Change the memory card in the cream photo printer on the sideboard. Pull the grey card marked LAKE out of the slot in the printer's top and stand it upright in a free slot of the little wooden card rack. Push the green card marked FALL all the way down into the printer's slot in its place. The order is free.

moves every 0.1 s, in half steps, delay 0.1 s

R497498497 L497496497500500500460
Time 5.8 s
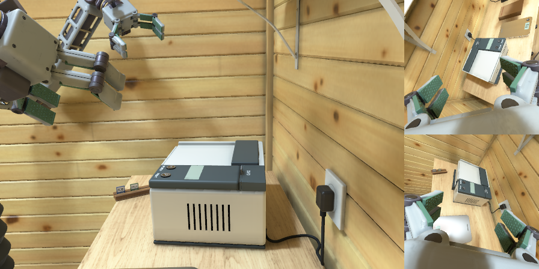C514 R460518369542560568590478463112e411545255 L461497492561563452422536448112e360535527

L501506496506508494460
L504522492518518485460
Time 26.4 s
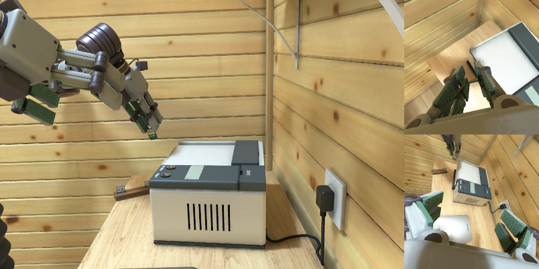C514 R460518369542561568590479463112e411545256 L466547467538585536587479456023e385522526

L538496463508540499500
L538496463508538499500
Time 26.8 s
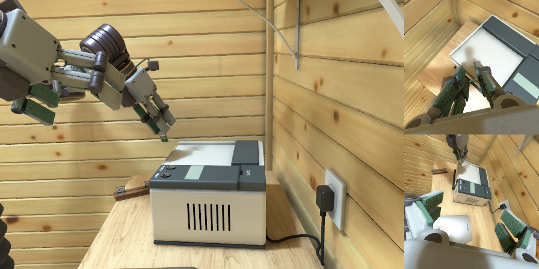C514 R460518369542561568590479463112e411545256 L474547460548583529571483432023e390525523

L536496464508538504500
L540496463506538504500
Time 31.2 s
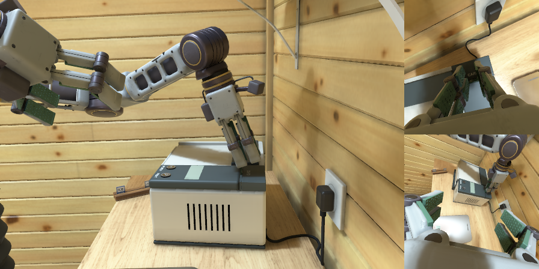C514 R460518369542560568590479463112e411545255 L521556420534594495486500401023e430531487

L496516499
L498518501
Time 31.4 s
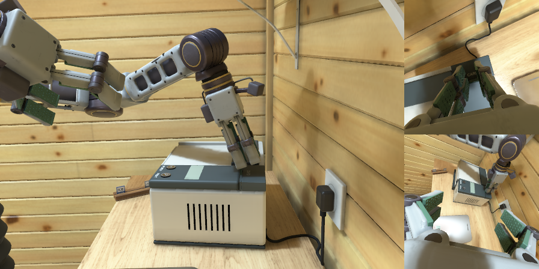C514 R460518369542560568590479463112e411545255 L521558420534594495486500401023e430531488

L498510501
L498506501
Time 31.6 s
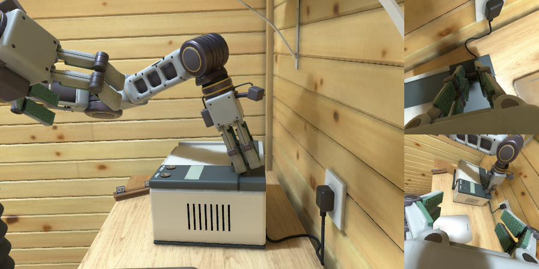C514 R460518369542560568590479463112e411545255 L521559420534594495486500401023e429532488

hold
hold
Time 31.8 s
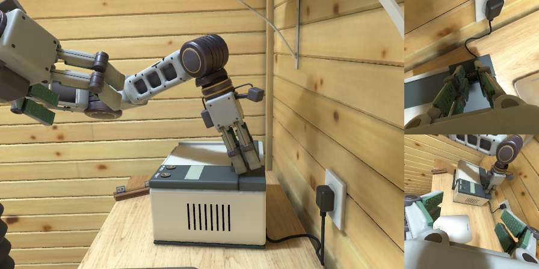C514 R460518369542560568590479463112e411545255 L521560420534594495486500401023e429532488

hold
L498502501500500500513
hold
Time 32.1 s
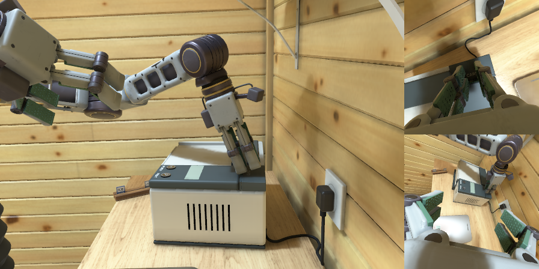C514 R460518369542560568590479463112e411545255 L521560420534594495486500401023e429533488

hold
hold
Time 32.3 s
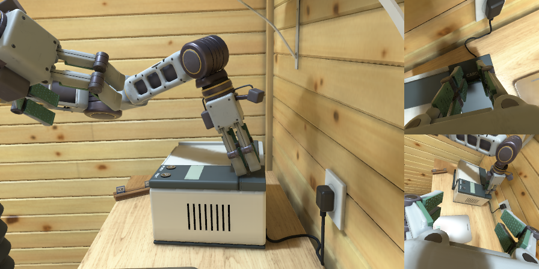C514 R460518369542560568590479463112e411545255 L521560420534594495486500401031e429533488

L496486501500500500534
L496466499
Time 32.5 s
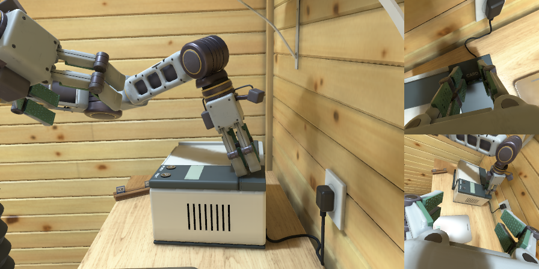C514 R460518369542560568590479463112e411545255 L521560420534594495486500401036e429533488

L485448501
L467438503e500472513
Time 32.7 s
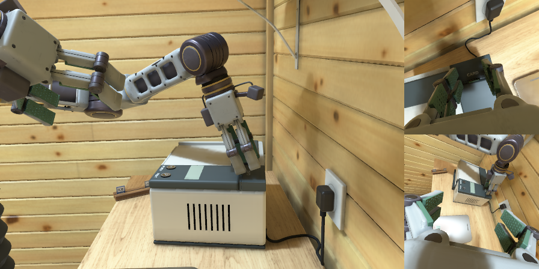C514 R460518369542560568590479463112e411545255 L521557420534594495486500401062e429532488

L446434508e491476524
L425438511
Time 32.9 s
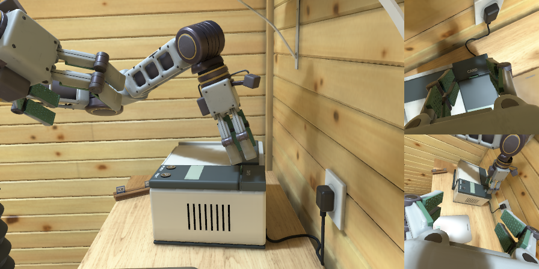C514 R460518369542560568590479463112e411545255 L518551420534594495486500401070e429529489

L419448511
L425456509
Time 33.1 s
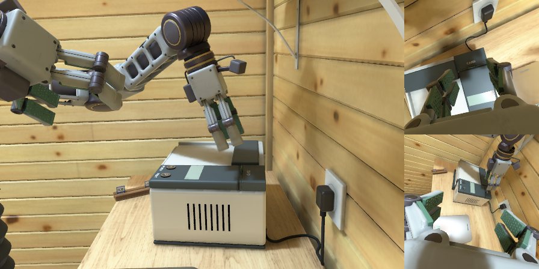C514 R460518368542560568590479463112e411545255 L513546421534594495486500401070e427527493

L439466506
L457476504
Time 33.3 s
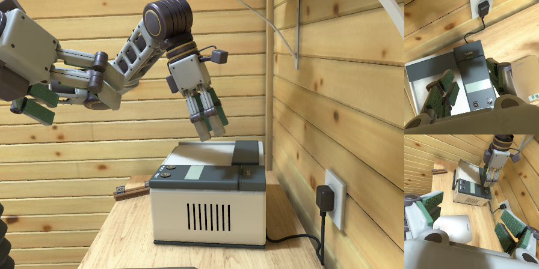C514 R460518369542560568590479463112e411545255 L503540422535594495486500401070e424527497

L472486503
L484490501
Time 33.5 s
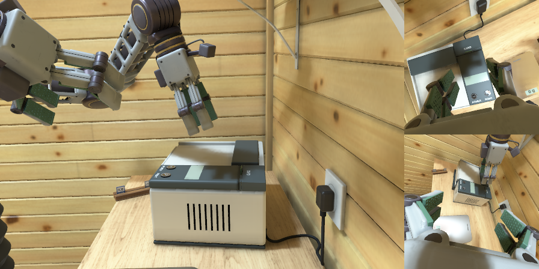C514 R460518369542560568590479463112e411545255 L498538423535594495486500401070e423526499

L490492501
L494494500
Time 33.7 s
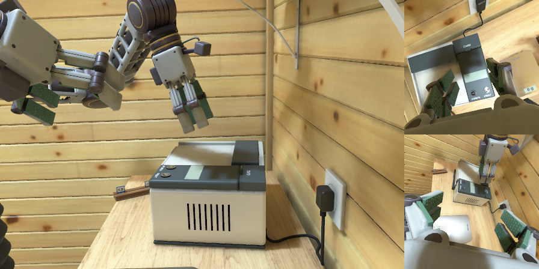C514 R460518369542560568590479463112e411545255 L497537423534594495486500401070e423526499

hold
hold
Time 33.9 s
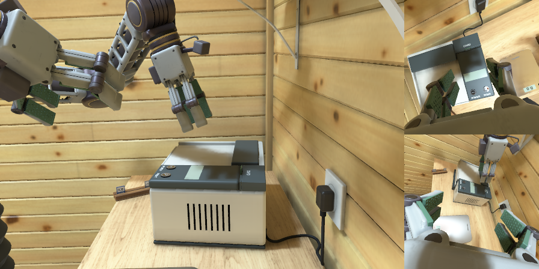C514 R460518369542560568590479463112e411545255 L496536423534594495486500401070e422526499

hold
hold
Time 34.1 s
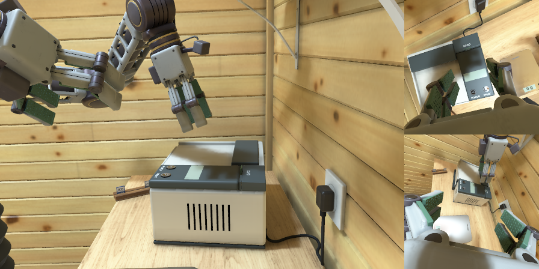C514 R460518369542560568590479463112e411545255 L496536423534594495486500401070e423526499

hold
hold
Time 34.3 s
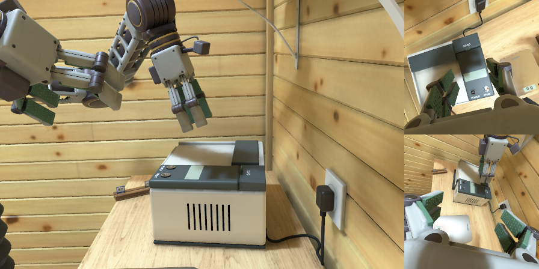C514 R460518369542560568590479463112e411545255 L496536423534594495486500401070e423526499

hold
hold
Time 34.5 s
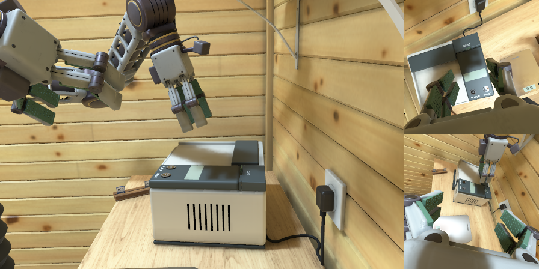C514 R460518369542560568590479463112e411545255 L496536423534594495486500401070e423526499

done
